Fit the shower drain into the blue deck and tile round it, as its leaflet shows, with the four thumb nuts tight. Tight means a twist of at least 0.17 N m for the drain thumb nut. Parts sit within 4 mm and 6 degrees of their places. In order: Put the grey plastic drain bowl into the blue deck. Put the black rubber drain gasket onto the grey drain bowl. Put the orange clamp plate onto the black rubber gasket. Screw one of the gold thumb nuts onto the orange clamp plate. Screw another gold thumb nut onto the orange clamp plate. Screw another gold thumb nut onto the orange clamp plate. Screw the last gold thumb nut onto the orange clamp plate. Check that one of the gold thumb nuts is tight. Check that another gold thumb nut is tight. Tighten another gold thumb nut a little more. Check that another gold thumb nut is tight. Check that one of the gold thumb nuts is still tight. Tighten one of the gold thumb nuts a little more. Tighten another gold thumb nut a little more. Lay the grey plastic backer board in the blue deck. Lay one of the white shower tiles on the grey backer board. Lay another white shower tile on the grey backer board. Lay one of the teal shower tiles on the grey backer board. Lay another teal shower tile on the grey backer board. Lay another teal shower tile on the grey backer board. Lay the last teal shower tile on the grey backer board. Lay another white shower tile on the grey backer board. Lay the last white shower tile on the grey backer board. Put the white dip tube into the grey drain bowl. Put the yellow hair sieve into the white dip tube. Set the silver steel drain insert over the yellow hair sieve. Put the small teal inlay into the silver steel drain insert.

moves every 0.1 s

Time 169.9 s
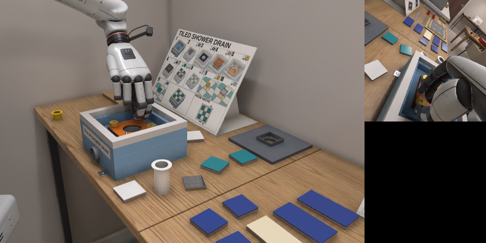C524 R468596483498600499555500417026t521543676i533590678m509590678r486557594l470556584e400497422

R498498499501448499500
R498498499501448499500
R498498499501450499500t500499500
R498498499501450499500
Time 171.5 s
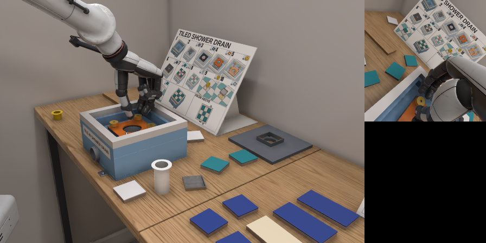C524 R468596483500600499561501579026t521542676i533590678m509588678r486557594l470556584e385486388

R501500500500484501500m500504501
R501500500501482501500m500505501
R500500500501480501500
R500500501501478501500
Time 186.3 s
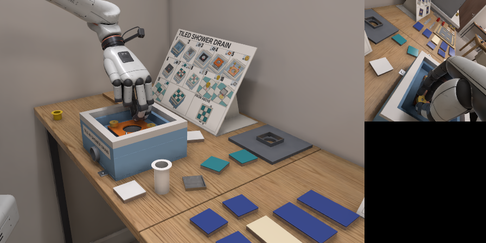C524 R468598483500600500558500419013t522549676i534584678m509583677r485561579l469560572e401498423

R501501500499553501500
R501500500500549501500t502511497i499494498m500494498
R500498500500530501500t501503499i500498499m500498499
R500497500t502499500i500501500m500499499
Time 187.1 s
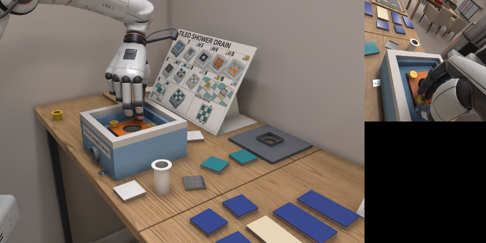C524 R468598484500600499486499401019t521547676i534587678m509587677r485561579l469560572e412510433

Rm499503500
Rr500500501l500500501
R500499498t500499500m500501501r501499502l499499502
Rr501497509l500497507
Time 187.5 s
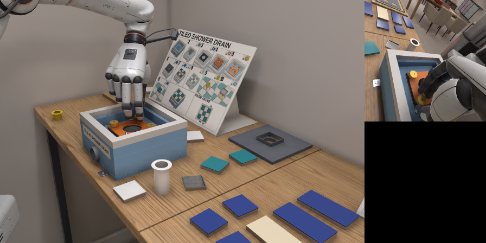C524 R468598484500600499486499401025t521544676i534590678m508589677r486561580l468559573e412510433

Rr501498506l502495507
Rr500496506l502498507
Rt500499500m500501500r500498505l501501504
Rt500498500i500501500l501501504
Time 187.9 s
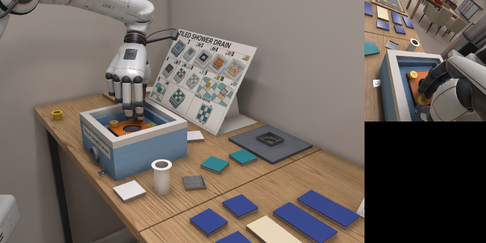C524 R468598484500600499486499401025t521544676i534590678m509590678r486557588l469555580e413509433

R499494499500501500500t500493501i500506500m500507500
R499485499t500493500i499507500m500507500r500501502
R492475501500505500500t500494500r500501502l500499501
R479469505500512500500i500502500
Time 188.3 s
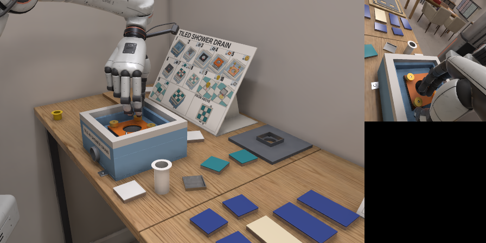C524 R467592484499600499482499402039t521537676i533597678m509597678r486557592l470556584e412509433

R467474510500516500500
R457485514500517500500
R452497516500518500500
R452505515500519500500
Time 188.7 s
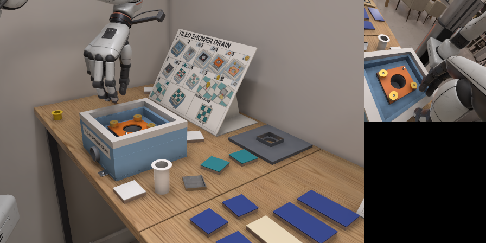C524 R450585489501600500458500409040t521536676i534597678m509597678r486557593l470555584e408507433

R457516513501520501500
R462527511501521501500
R473538507501520501500
R485544504501516501500
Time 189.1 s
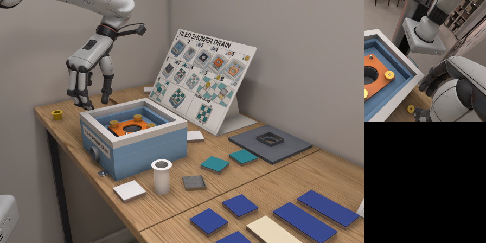C524 R435596494502600498433500426040t521536676i534597678m509597678r486557593l470555584e406507434

R494539501502511502500
R498529499502507502500
R500515498
R500506498
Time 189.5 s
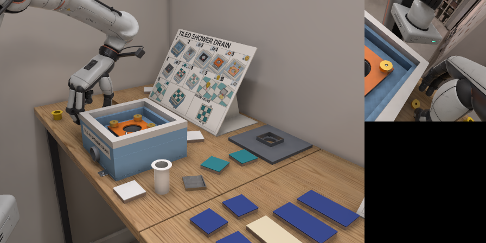C524 R433608494500600498425499434040t521536676i534597678m509597678r486557593l470555584e408509436

hold
R499499499501500500500
hold
hold
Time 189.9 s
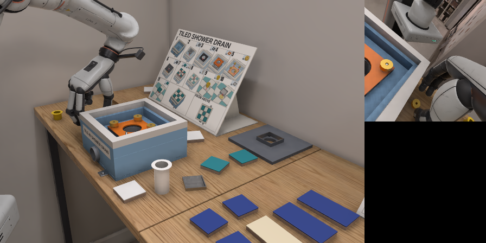C524 R433609494500600500425500434040t521536676i534597678m509597678r486557593l470555584e408509435

R500504499
R501512499
R501518499
R500518499
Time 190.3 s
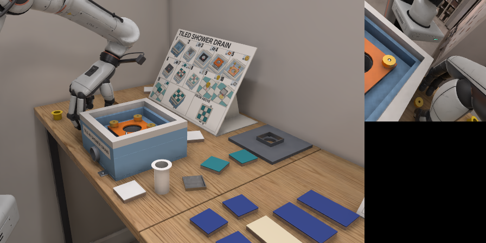C524 R433613494500600500425500434040t521536676i534597678m509597678r486557593l470555584e409510437

R500512499
R499505499
R499500499501501500500
hold
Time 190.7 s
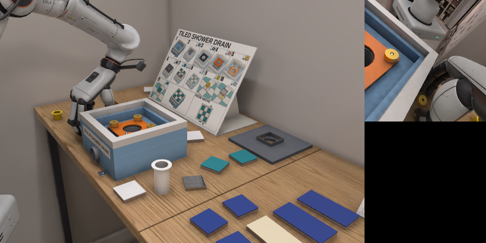C524 R433618494500600500425500434040t521536676i534597678m509597678r486557593l470555584e409511437

Rt500504500i500495500m500495500
hold
Rt500504500i500495500m500495500
Rt500504500i500495500m500495500
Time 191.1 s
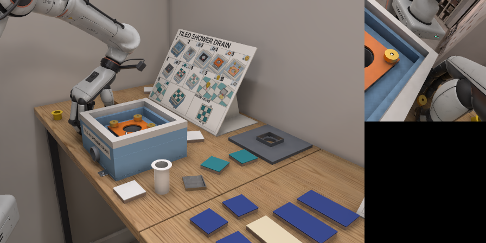C524 R433618495500600500424500435032t521539676i534592678m509592678r486557593l470555584e409511437

Ri500495500m500495500
Rt500503500i500495500m500495500
Rt500503500i500495500m500495500
Rt500503500i500495500m500495500
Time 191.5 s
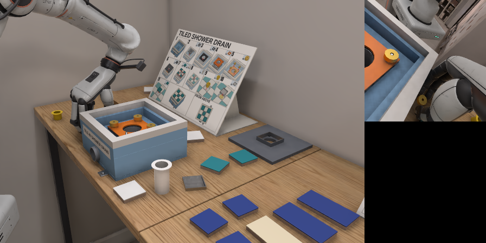C524 R433618495500600500424500435022t521543676i534586678m509586678r486557593l470555584e409511437

Rt500504500i500495500m500495500
Rt500504500i500494500m500495500
Rt500499500i500494500m500499500
Rt500503499i499498499m500498499
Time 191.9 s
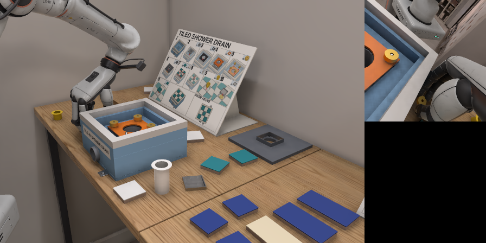C524 R433618495500600500424500435016t521544677i535581679m509582679r486557593l470555584e409511437

R500500499t501508498i499498498m500497498r499501497l501501497
Rt501511497m500496498r500500496l501501496
Rt501508498i499498499m500497499r500500496
Rt500508498i499496499r500500496l501501496
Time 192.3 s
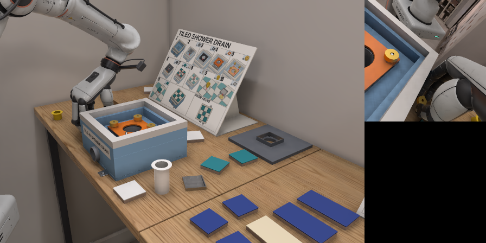C524 R433618495500600500424500435015t522546676i534582678m509582678r486557589l470556581e409511437

Rm500496498r500500496
Ri499495499r500501496l501501497
Rm500495498r500501496l500501497
Rr499501496l500501497
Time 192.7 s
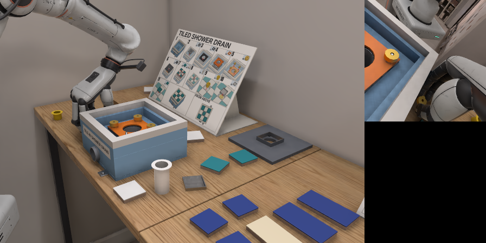C524 R433618495500600500424500435015t522546676i534582678m509582678r486558585l470558577e409511437

Rt500509498r499501496l500501497
R499493499500498499500r499501497l500501497
R499482498501495499500
R499472498502488498500t501510498i499495498r500502498l500501498
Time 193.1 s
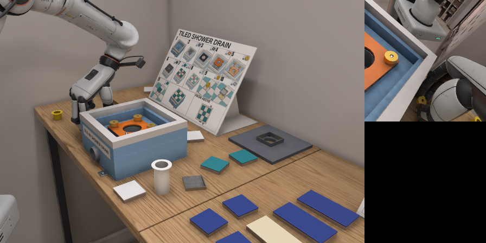C524 R433614494501600501427501432015t521546676i534582678m509582678r486559581l469559573e408510436

R499467498503478497500t501510497m500494498
R498467498504472496500t501511497r500502499
R499469497505470496500
R501473495505470496500
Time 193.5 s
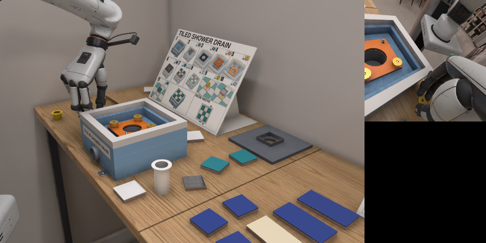C524 R433601494503599510458510410014t522546676i534581678m509582678r486561580l469560572e400502430

R503475494505470497500
R505477491504469498500
R508478488504470498500
R509481487503469499500
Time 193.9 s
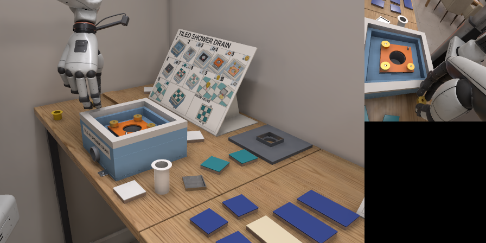C524 R436591491499598519502519402014t522546676i534581678m509582678r486561580l469560572e393494418

R509487488500469499500
R508492490498469498500
R508495491497469498500
R508496491497469498500
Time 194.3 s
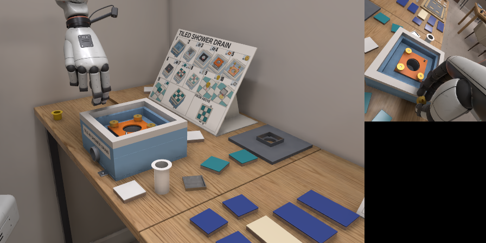C524 R439587487492598516547518414014t522546676i534581678m509582678r486561580l469560572e389490409

R507497491498470498500
R506498491499469498500
R507499491499469498500
R507499491499469498500
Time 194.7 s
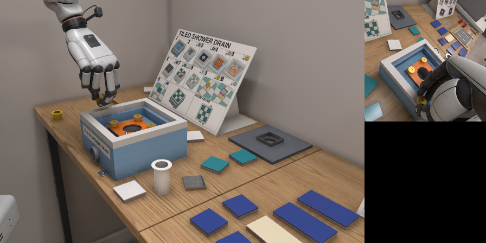C524 R442586484487599510578516439014t522546676i534581678m509582678r486561580l469560572e385487399

R507499491499470497500
R507500490500469497500
R506500491500469498500
R506500491500470498500
